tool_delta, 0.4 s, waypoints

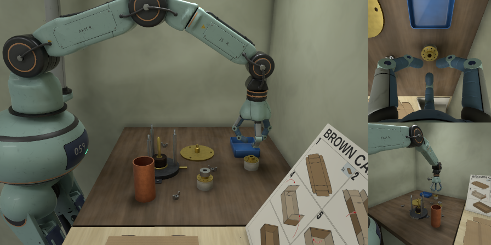R 216 389 846, 0 100 0, 86 0 -50, 29, tips 0 -23 132, 20 11 132, -20 11 132. Camera 1274, 0 35 94, 100 0 0

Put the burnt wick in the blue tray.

R500500497500500500510t500491507i508505507m492505507
